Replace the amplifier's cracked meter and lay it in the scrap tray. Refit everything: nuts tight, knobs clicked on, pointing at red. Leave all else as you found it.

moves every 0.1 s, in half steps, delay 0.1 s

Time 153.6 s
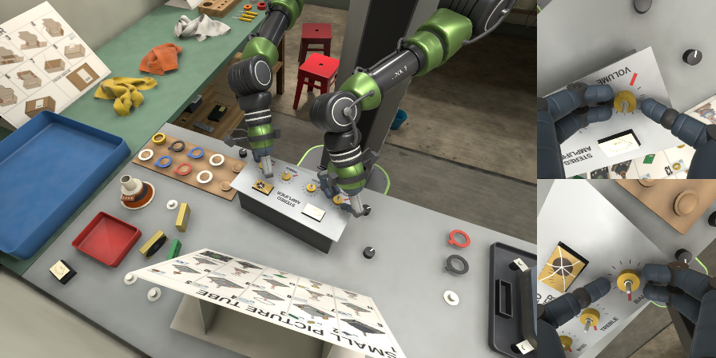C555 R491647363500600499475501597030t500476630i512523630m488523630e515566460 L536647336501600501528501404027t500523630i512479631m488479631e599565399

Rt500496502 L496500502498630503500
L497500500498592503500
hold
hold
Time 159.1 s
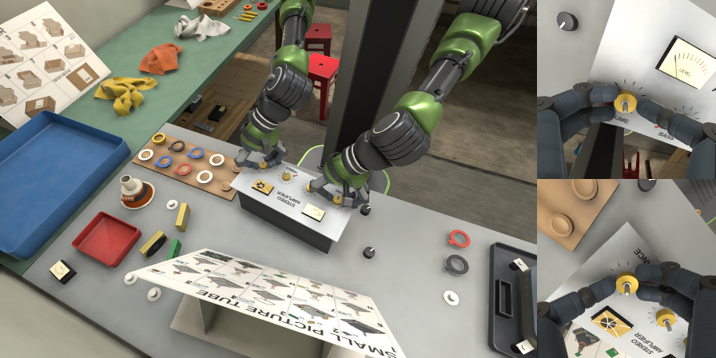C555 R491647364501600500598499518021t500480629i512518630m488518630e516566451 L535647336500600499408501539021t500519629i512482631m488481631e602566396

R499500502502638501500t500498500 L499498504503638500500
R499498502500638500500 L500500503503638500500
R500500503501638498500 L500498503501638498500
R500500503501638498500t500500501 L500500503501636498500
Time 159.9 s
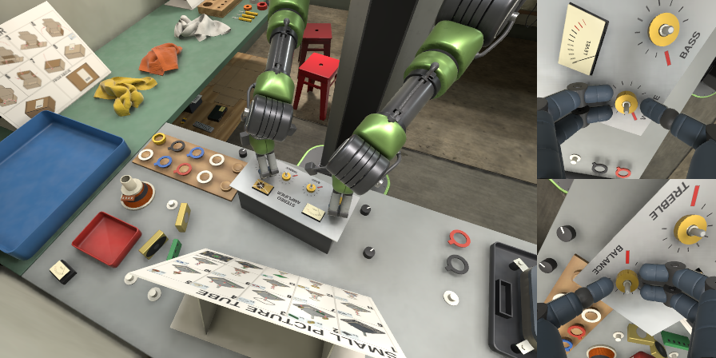C555 R491647364500600499514499401025t500479629i512521631m488520630e509558427 L535646336499600499543501590026t500522630i512479631m488479631e585559380

R500500503501638498500 L500500503500638497500
R500500503501638498500t500499501 L500500503500638497500
R499500504501636498500 L499498502500638497500
R499500504498636499500t500499500 L500498503500636497500
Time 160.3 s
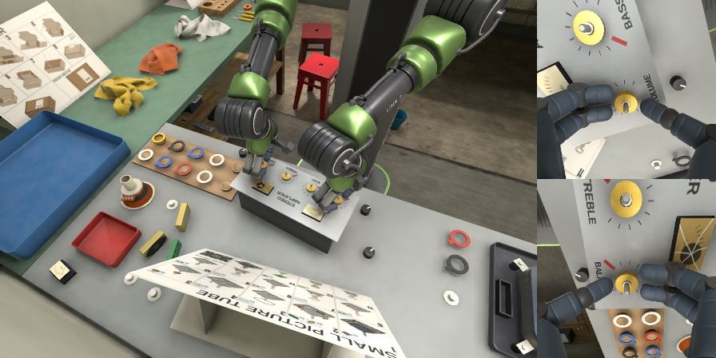C555 R491647364499600500438500421025t500478630i512521631m488520630e505558428 L535646336499600500595501532026t500522630i512479631m488479631e581558383

R500500503498638499500 L500500503498636499500
R500500503498638499500t500499500 L500500503498638499500
R500500503498638499500 L500500503498638499500
R500500503498636499500 L500500503498638499500
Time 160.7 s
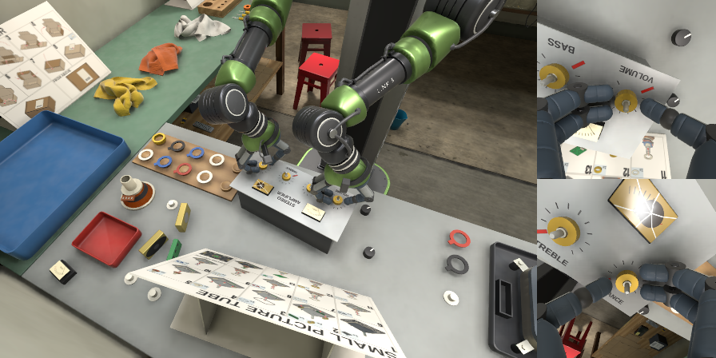C555 R491647364499600500400499490026t500477630i512521631m488520630e506562439 L535646336500600501589500454026t500522630i512479631m488479631e587562391

R500502503498638499500t500501500 L500502503499638502500
R500502503498638499500 L499502504499638502500
R499502502497638500500 L498500503499638502500
R498500503497636500500 L498500503499636502500
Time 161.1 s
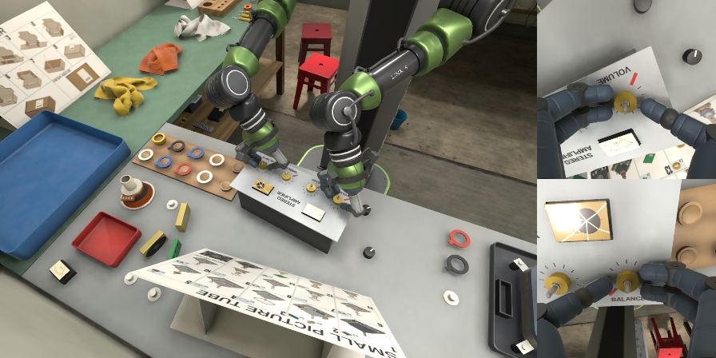C555 R491647364501600501424500565025t500478630i512521631m488520630e511565452 L536646336501600501528501404026t500522630i512479631m488479631e599565399

R499500502496630502500 L499500502498630503500
R499500502496592502500 L497500500498592503500
R498500499496548502500
hold
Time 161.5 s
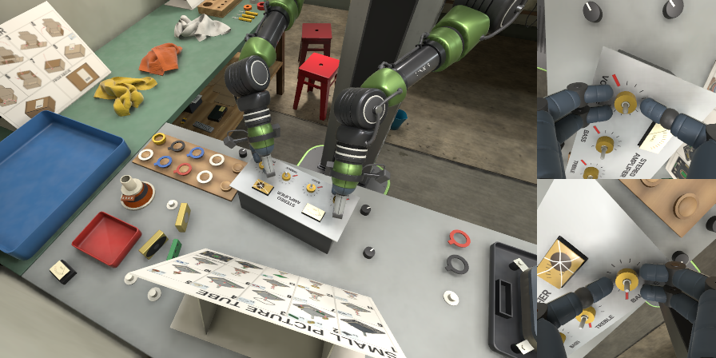C555 R491647363501600500474500597025t500478630i512521631m488520630e515566460 L535646336501600500469500405026t500522630i512479631m488479631e606566404

hold
L498502503500500503500
hold
hold
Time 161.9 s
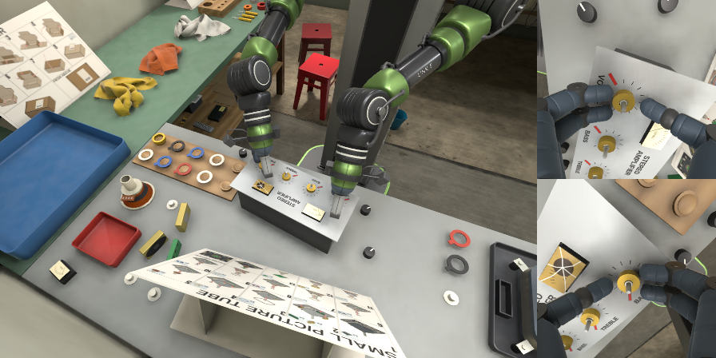C555 R491647363500600500475501597025t500478630i512521631m488520630e515566460 L535646335500600500468500405026t500522630i512479631m488479631e607566404

hold
hold
R499502504500498500500t500504500i500496500m500496500 L499502504500498500500t500496500i500504500m500504500
Rt500505500i500495500 Lt500495500i500505500m500505500
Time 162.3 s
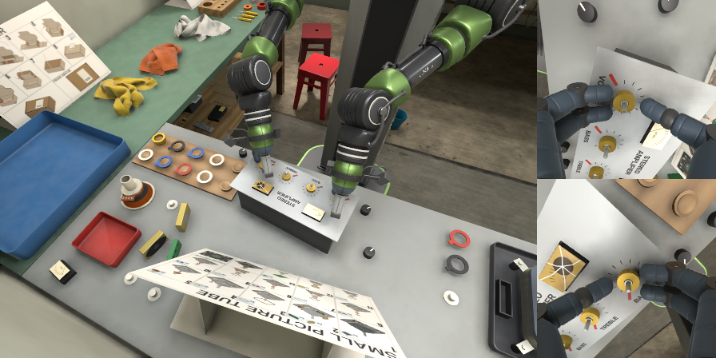C555 R491647363500600500475500597024t500479630i512520631m488520630e515566460 L535646335500600500468500405024t500521630i512480631m488480631e607566404

R499502504500496500500t500505500i500495500m500496501 L499502504500496500500t500495500i500505500m500505500
R499502502500494500500t500505500i500495500m500496500 L499502504500494500500t500495500i500505500m500505500
R499502502500494500500t500501500i500495500m500495500 L500502503500494500500t500495500i500505500m500505500
R499502504500490500500t500499500i500495500m500495500 L499500504500490500500t500499500i500505500m500505500
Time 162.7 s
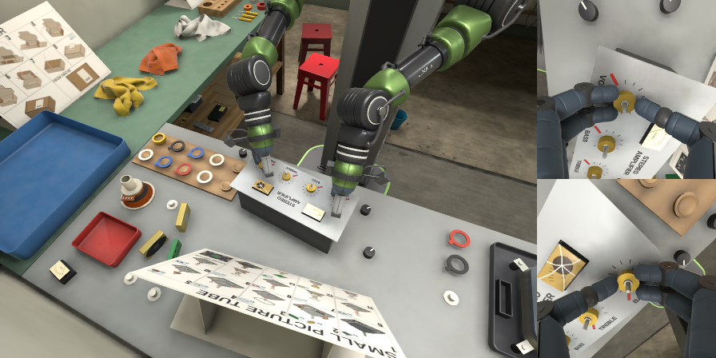C555 R491647363500600500472500596014t500484630i512515631m488515631e515566460 L535646336500600500471500404013t500516630i512485631m488486631e607566404

R499502504500472500500t500502498i500499499m500499499 L500500503498472499500t500498499i500501499m500501499
R500502503500448500500t500506497i500498498m500498498 L499502502500448497500t500495497i500502498m500503498
R500502503500414500500t500509495i500497497m500497497 L499502502501414498500t500492495i500504497m500504497
R499502504500386500500i500496498 L500502503500386500500m500505497
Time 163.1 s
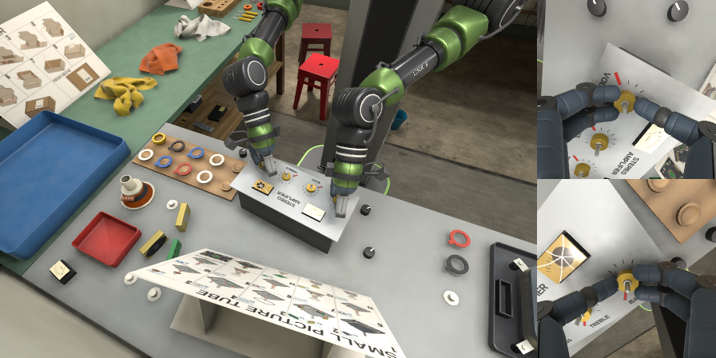C555 R491647363500600500448500586013t500484629i512514630m488515630e514566457 L535646336500600500496500400012t500515629i512486631m488486631e604566402

R499502504500366500500t500507497i500495498m500496498 L500500503500366500500i500505497m500506497
R499500504500360500500 L500500503498360499500
R499500504501358498500 L499500504500358497500t500494497
R499502504501358498500 L499500504500358497500
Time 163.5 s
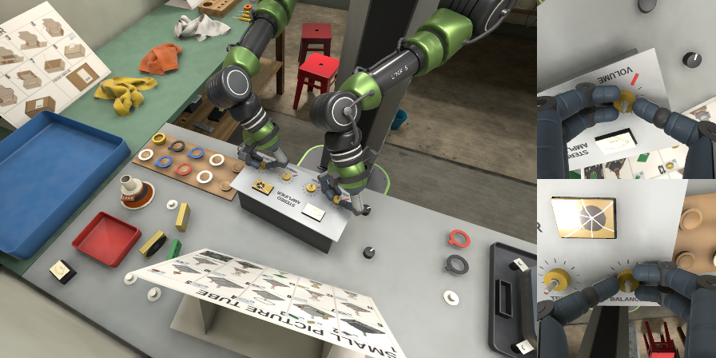C555 R491647364499600499403499524013t500485629i512514631m488515630e508564445 L536646336499600500568501427012t500514629i512486630m488486631e593564395

R499500504501358498500 L499500504501356498500
R499500504501358498500 L499500504501358498500
R498502503503358500500 L499500504501358498500
R498502503502358501500 L499500504501358498500
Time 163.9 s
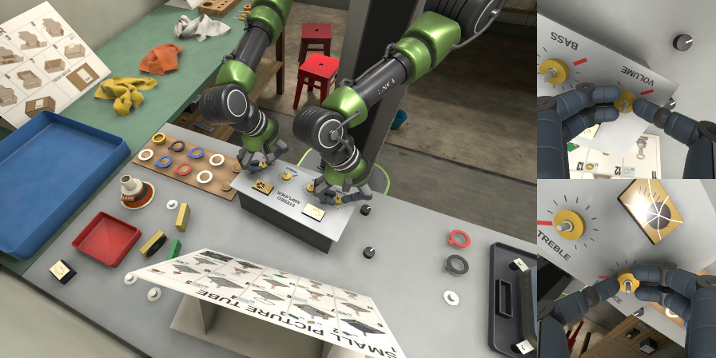C555 R491647364500600499417499444012t500485629i512514631m488515630e505560432 L536646336499600499600501501012t500515629i512486630m488486631e583560386

R498502503502358501500 L499500504501358498500
R498500503502356501500 L498500503502358501500
R498500503502356501500 L498500503502358501500
R498500503500356503500 L498500503502356501500
